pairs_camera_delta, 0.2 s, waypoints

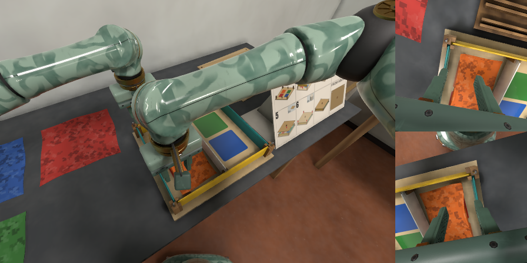R -50 95 409, 0 62 78, -85 41 -33, 46. L -163 -50 523, 0 61 79, 85 -42 32, 46. Base. Head 0 52. Camera 517, 0 -62 -79

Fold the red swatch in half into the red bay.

R: position x=+0 y=+0 z=+0 | L: position x=+0 y=+0 z=+0 | base forward=+1 left=+3 turn_left=+0.9
